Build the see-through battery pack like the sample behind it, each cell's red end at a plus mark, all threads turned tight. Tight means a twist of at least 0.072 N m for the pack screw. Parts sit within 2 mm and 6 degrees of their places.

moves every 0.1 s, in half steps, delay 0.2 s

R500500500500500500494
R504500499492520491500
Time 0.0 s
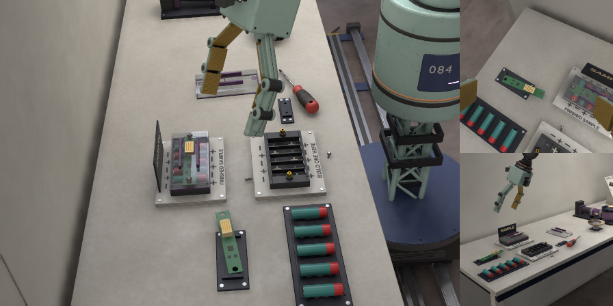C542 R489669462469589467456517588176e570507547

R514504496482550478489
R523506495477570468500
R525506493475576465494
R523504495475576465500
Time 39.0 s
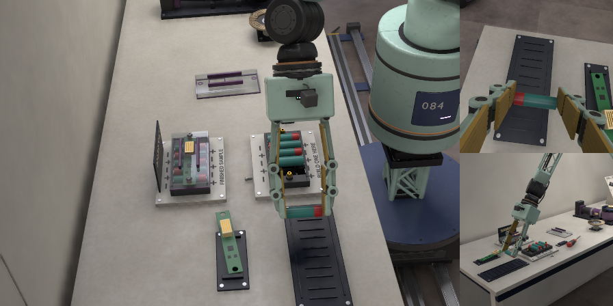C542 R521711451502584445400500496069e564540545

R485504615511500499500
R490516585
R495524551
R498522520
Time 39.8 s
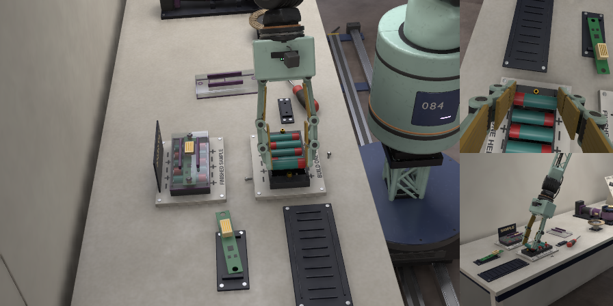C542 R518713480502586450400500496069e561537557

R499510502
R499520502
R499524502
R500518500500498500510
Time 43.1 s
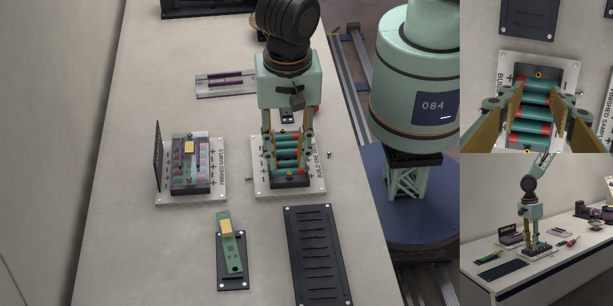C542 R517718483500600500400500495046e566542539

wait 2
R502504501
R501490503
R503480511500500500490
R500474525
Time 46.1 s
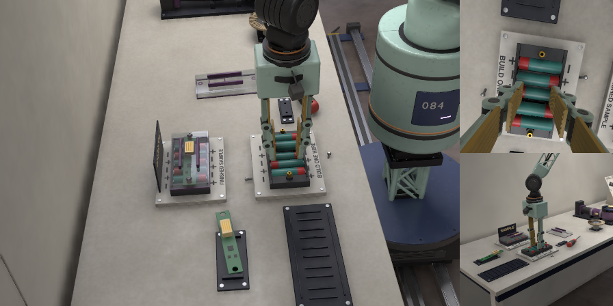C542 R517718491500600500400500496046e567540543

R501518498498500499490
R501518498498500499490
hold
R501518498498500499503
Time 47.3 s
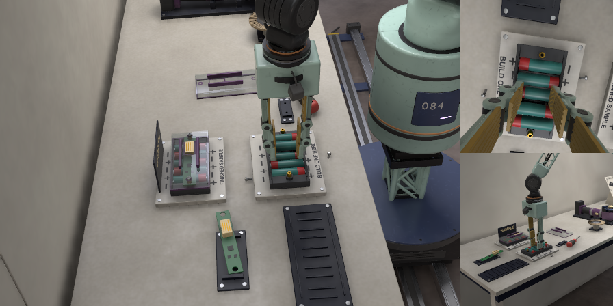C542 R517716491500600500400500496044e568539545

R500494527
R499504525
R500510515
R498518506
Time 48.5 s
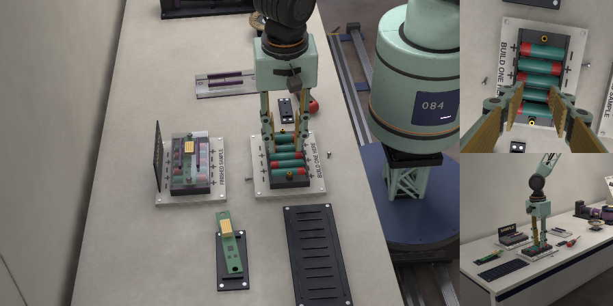C542 R517718497500600500400500496044e566539547

R501478509
R499474516
R498484527
R498494533
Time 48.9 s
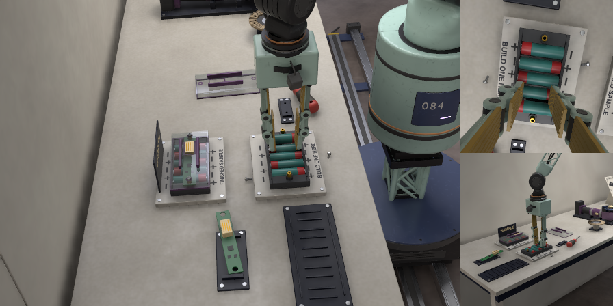C542 R517715498500600500400500496044e569536550

R499504529
R498510518
R500518508
R499524502
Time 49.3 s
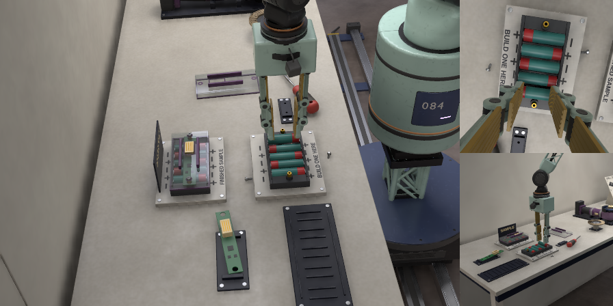C542 R516714504500600499400500496044e568535553

R500526500
R500528500
R500520500
R500518500
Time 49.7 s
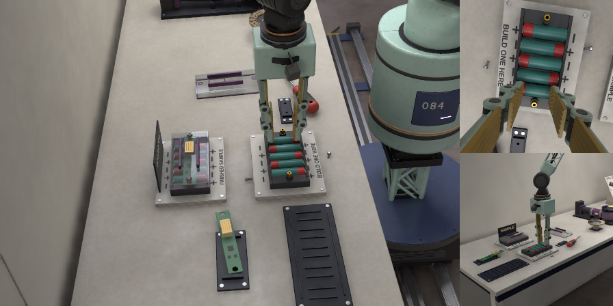C542 R516718505500600500400500496044e566537551

hold
hold
R499488497
R495462490498500499500
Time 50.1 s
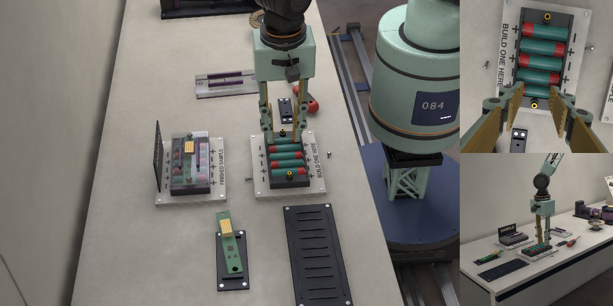C542 R516718505500600500400500496044e566537551

R479452460489498495500
R461466425480496490500
R444486403473496487500
R446496399468496488500
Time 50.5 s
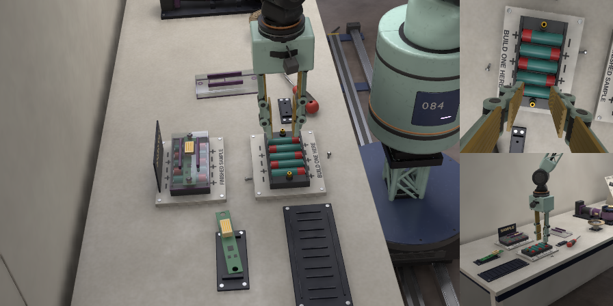C542 R513711500502600495400502495044e567536553

R442502398465494491500
R444504397464494495500
R442502396463494499500
R442502396462494501500
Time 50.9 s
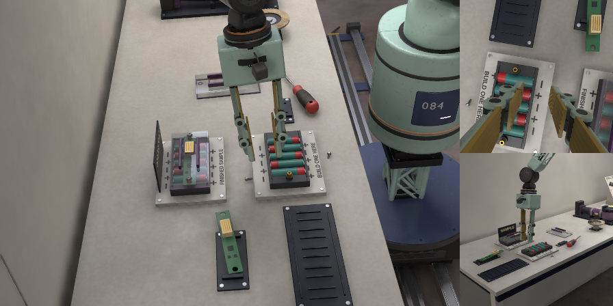C542 R502710479511597476401508490044e554543549

R444502399461494503500
R446502404461496503500
R452500418467496506500
R462500434473498506500
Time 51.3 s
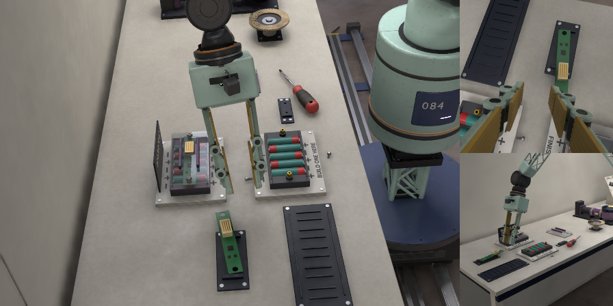C542 R490711458513589456402506483044e543552544

R481498460482500505500
hold
hold
hold
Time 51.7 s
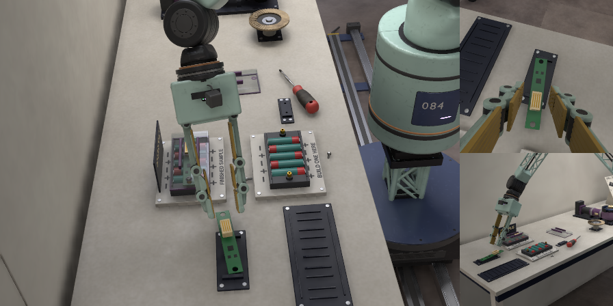C542 R484711446512582444402501481044e539556542

R501522498
R501544498
R501556498500502500500
R500546500499502502500
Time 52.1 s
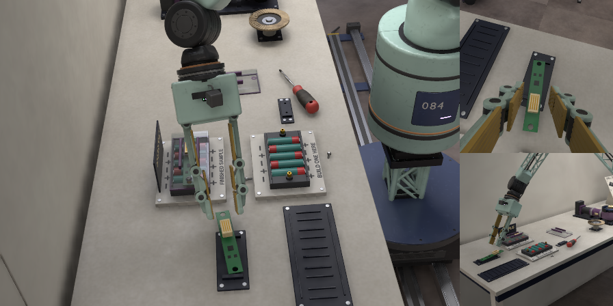C542 R484714446511581443402500481044e537558540

R500526500499502502500
R500510500
hold
R500500500500500500463
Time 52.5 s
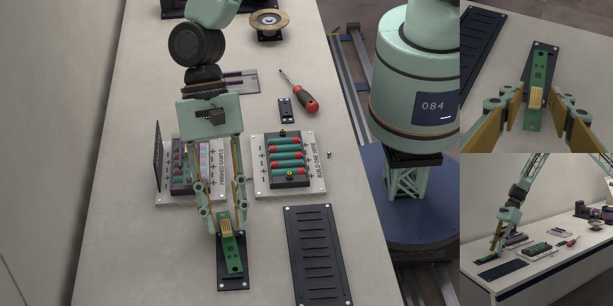C542 R484722446510581442402500482044e535561538

hold
hold
hold
hold
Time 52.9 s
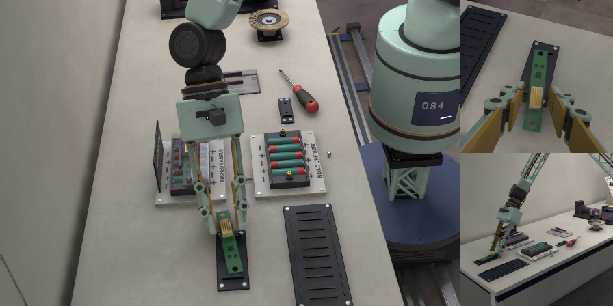C542 R484722446510581442402500482030e535561538

hold
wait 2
R501470504
R508446513
R527444546502504501500
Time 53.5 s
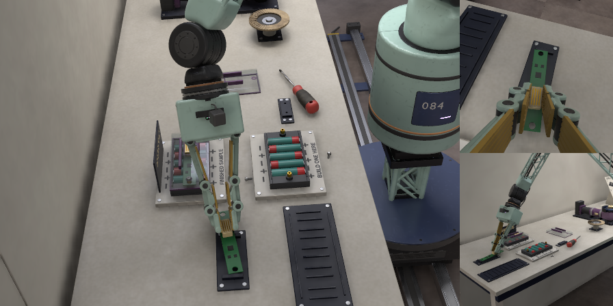C542 R484722446510581442402500482019e536560539

R546466575502506501500
R556480595500506500500
R559490600501506496500
R559498598504504495500
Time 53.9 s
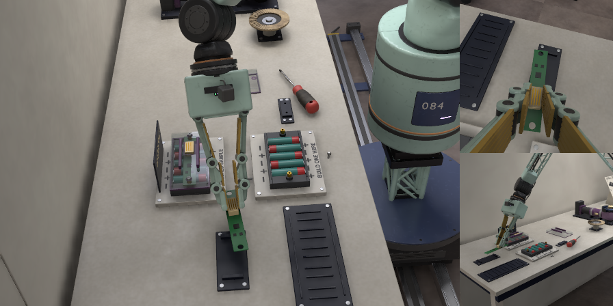C542 R489712455507581442401498485019e543551546

R559498598505504497500
R560498596505504497500
R560498596505504497500
R557500593503506497500
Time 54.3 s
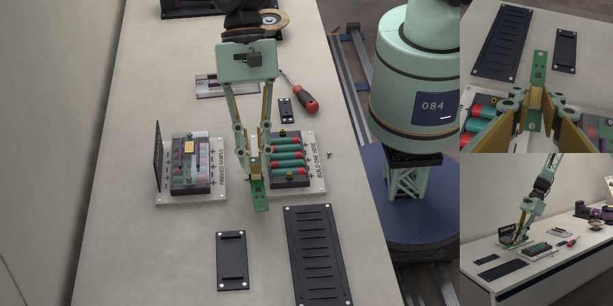C542 R503710478503581441400498491019e553540561

R553504586504506495500
R539510563
R526516537
R512514516
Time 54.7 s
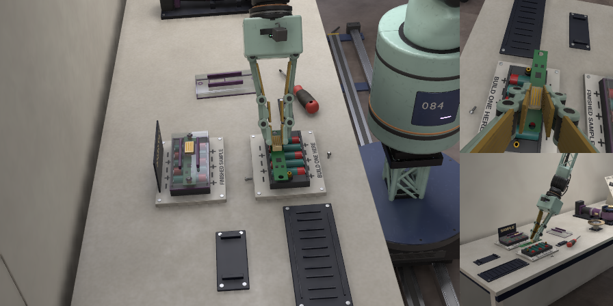C542 R514710497501581441400498497019e558535571

hold
hold
hold
R500502500
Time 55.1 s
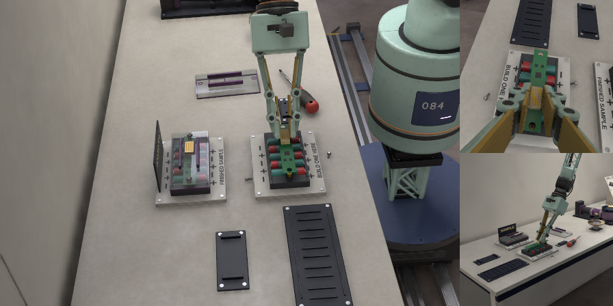C542 R517712501503582442400500496019e557535571

R500508500
R500512500
R500512500
R500510500
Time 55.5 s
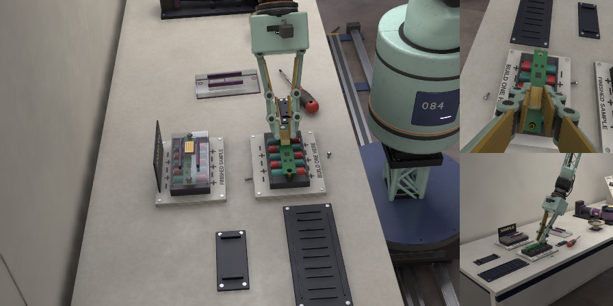C542 R517713501502582442400500496019e556536570

R500510500
R500512500
hold
hold
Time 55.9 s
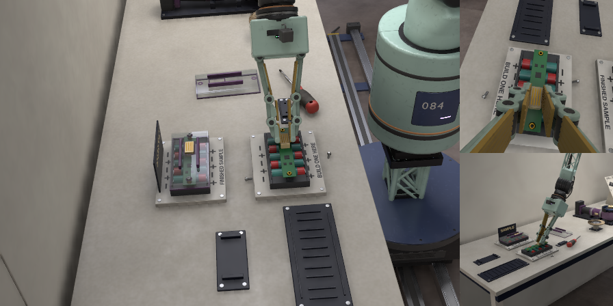C542 R517715501503582442400500496019e554537569

hold
hold
R500502500500500500513
hold
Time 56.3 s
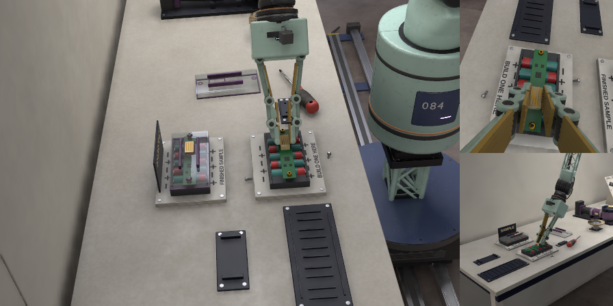C542 R517716501502582442400500496019e553537569

hold
hold
hold
hold
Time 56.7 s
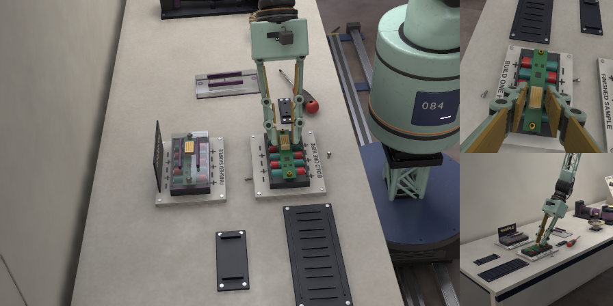C542 R517716501502581442400500496032e553537569

R496466505
R491436516501496503505
R481440547510476516500
R465474571520456529511
R455496591527442536500
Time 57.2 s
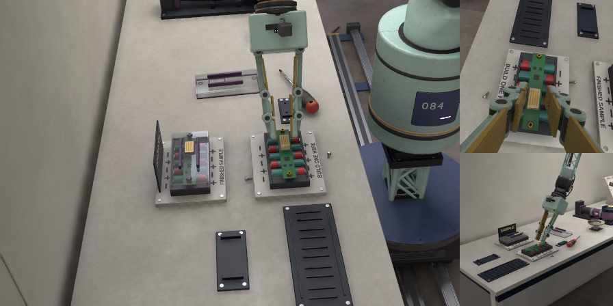C542 R516709502502582442400499495032e559534573

R451504602528436538507
R447512609530434537500
R446512611534432538507
R446514611537432537500
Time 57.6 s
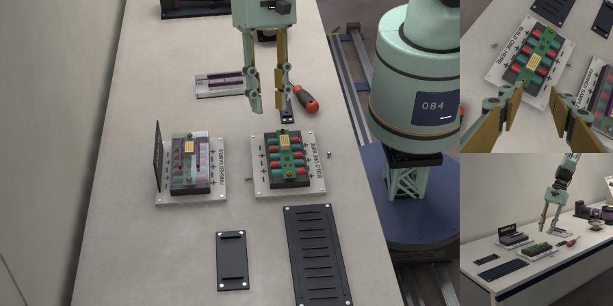C542 R506706523501591458416478451050e564530582

R446512613537430535500
R445514615539428531506
R445514615542428528500
R449512608538434525504
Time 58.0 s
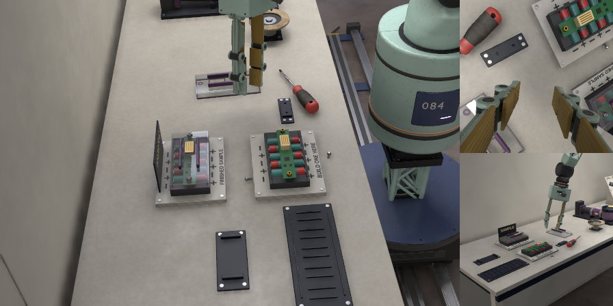C542 R495708546493597477458477412059e564529586

R456510593534442519500
R471508566527460513500
R484506531517482507500
hold
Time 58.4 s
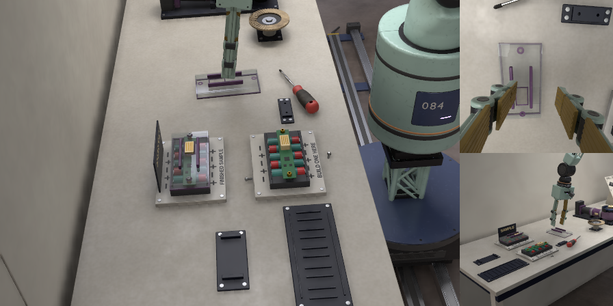C542 R485710567485599493504494400066e562530589

hold
hold
hold
R502522501
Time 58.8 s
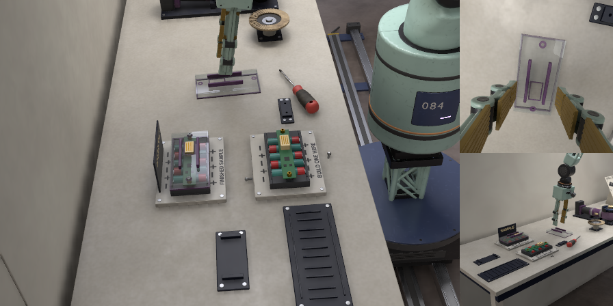C542 R484711569483599497509499400066e562530588

R503544499
R501552498502500501500
R501542498
R503526499
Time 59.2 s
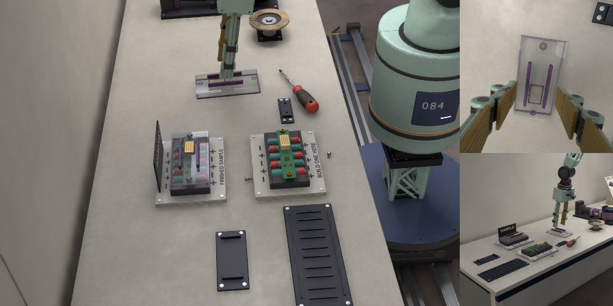C542 R484717569483599498508500400066e556533586

hold
hold
R497498501500500500460
R497500501500500500460
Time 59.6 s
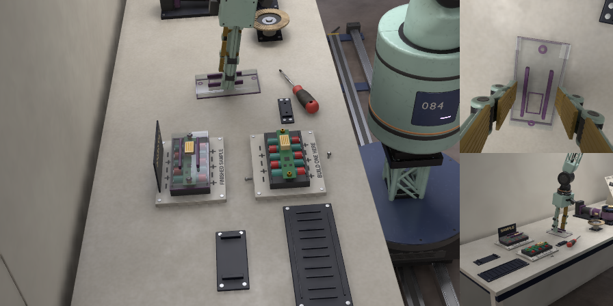C542 R484721569483598499509500400066e553534585

R500500500500500500460
R500500500500500500460
R500500500500500500460
R500500500500500500490
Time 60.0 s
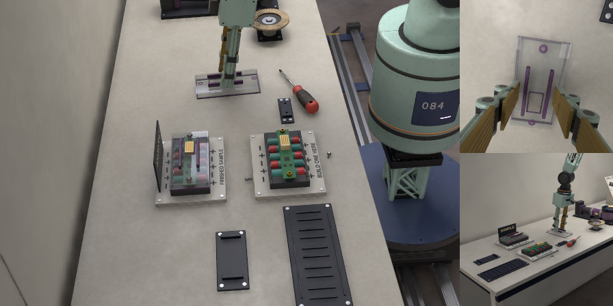C542 R484721569483598499509500400044e553534585

R500500500500500500490
R500500500500500500490
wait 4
R501468496
R506438487500504500500
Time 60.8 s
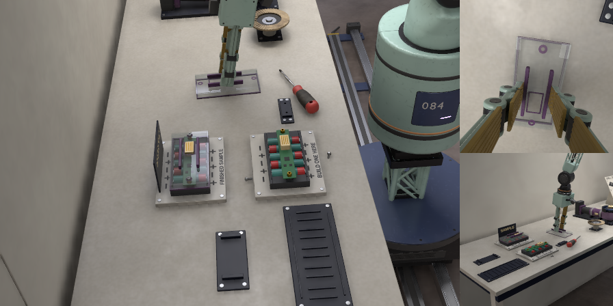C542 R484721569483598499509500400043e553534585

R518434462497520495500
R527458435497538491500
R535476417495548488500
R538486411495552490500
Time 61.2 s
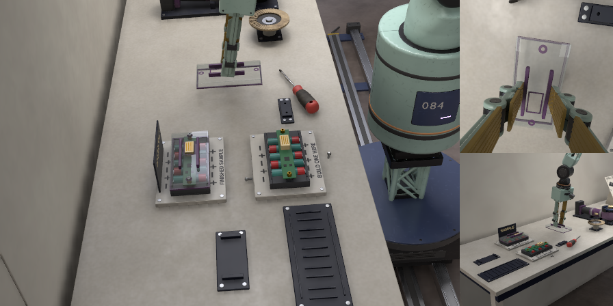C542 R487710562485599500494499400043e564529584

R536492411494554492500
R539494408497554491500
R540494406499554491500
R541494404500556494500
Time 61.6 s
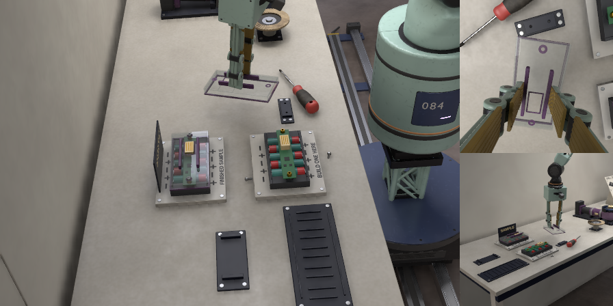C542 R495707543491600504456500410043e567530574

R542492406499556496500
R542494406501556498500
R540494406501556498500
R541494404503556499500
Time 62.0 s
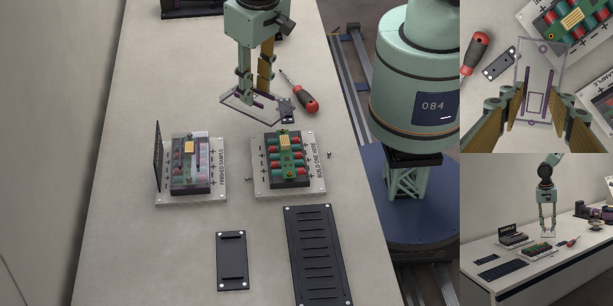C542 R504705523495599509423503436043e569532562

R539494408504558501500
R539498409505558504500
R536502417505554506500
R532510426503548505500
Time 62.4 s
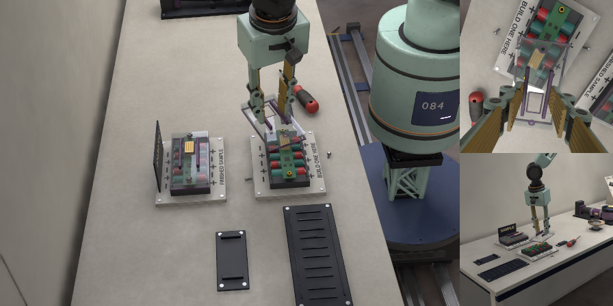C542 R512704504498599515404502473043e571536550

R520526450499530502500
R510540474
R502534492
hold
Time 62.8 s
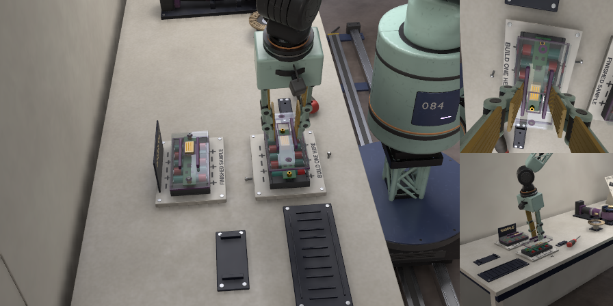C542 R517708493499598518400500496043e570540540

R500500500
hold
R500500500502500501500
R500500500
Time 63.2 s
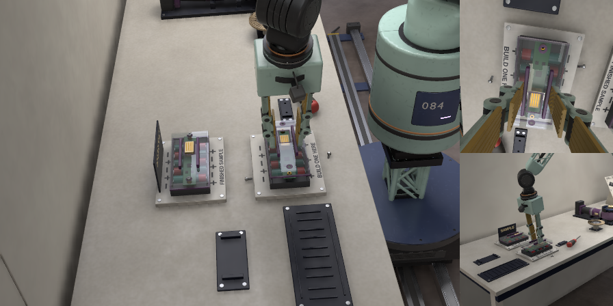C542 R517710492500599517400500496043e569540540

R501502498
R501506498
R501510498
R499508497
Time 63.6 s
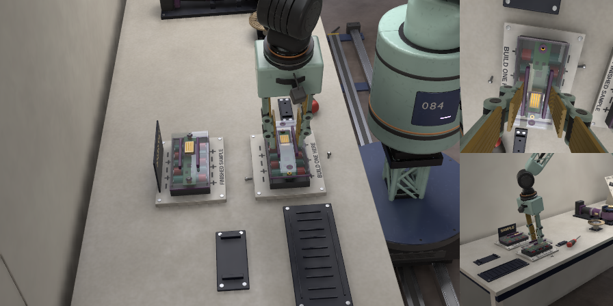C542 R517711492500598518400500496043e569541539

R500506500
hold
R499504502
R499506502
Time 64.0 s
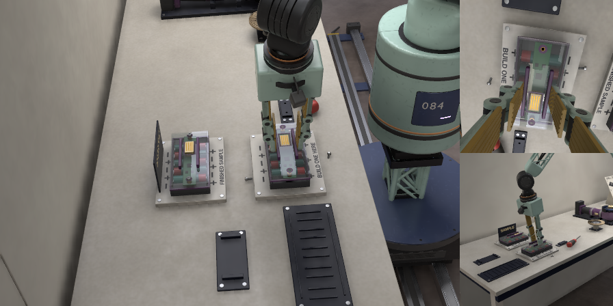C542 R517712492500598518400500496043e569542538

R500508500
R498504499
hold
R497502501
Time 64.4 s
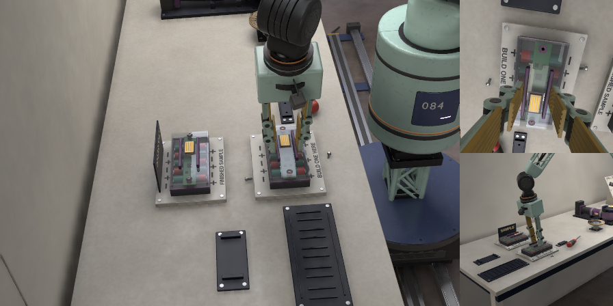C542 R517713492500598518400500496043e568542537

hold
R500502500499500502500
R503502499
hold
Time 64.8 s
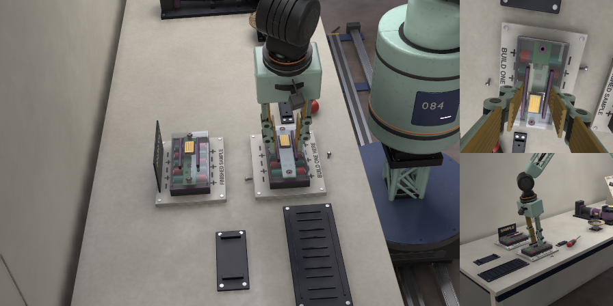C542 R517714492500598517400500496043e568542537

R500502500
hold
hold
R500502500500500500513
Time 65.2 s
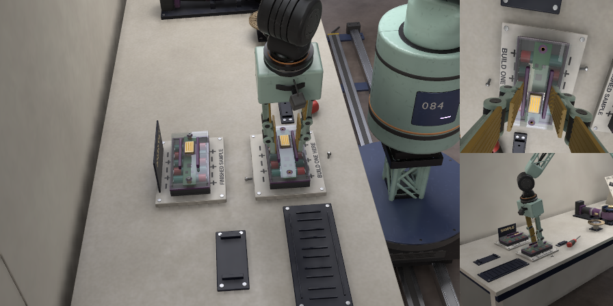C542 R517714492500598517400500496043e568542537

hold
hold
hold
hold
hold
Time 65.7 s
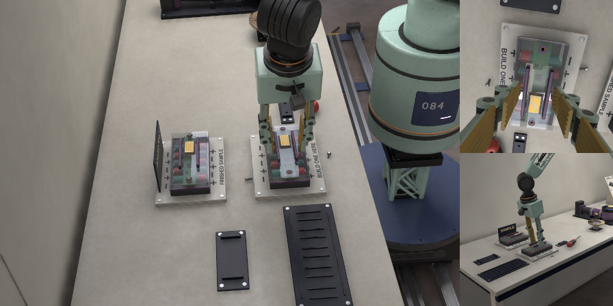C542 R517714492500598517400500496056e568542537

R490472497
R483448493500494500500
R482454492499470496497
R483484493499442489496
R485500493498426487500
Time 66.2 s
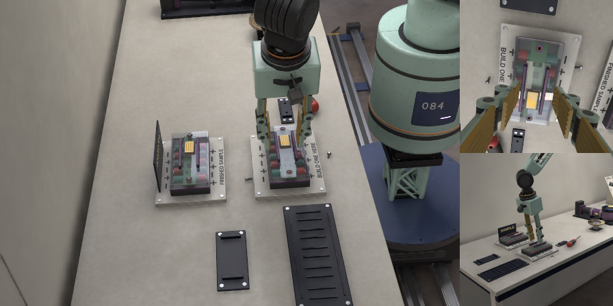C542 R515707491499599517400500492056e570540540

R491500495498422487497
R493500496497422489500
R490502497497422489500
R490502497497422489500
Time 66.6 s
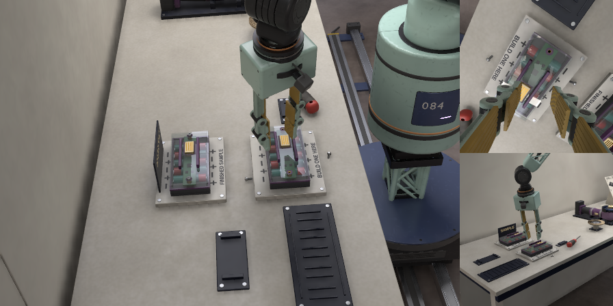C542 R512706490500599515419509442050e568540541

R490502497497422489500
R491500495497422489496
R489500495497422491500
R489502495497422491500
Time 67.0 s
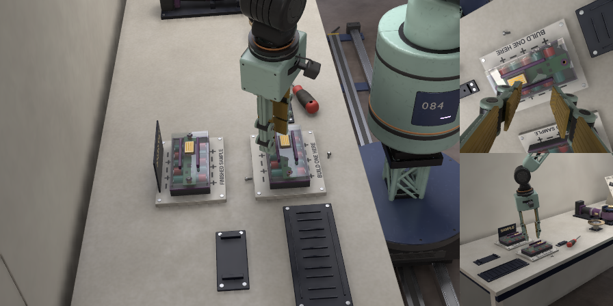C542 R510706489500599513466512407047e567541541

R489502496497422491500
R487502494497422491496
R487502494496422492500
R487502494496422492500
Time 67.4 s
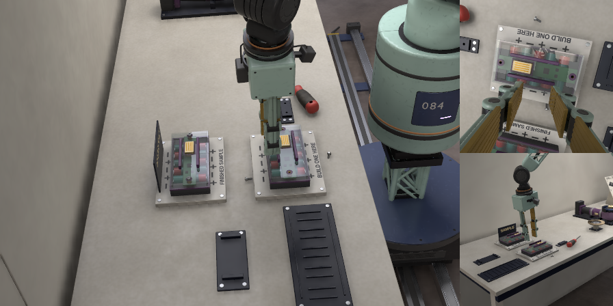C542 R508707489500599511516511402046e566541541

R487502496496422492500
R487502494498422493500
R487504494497422495496
R487504494495422494500
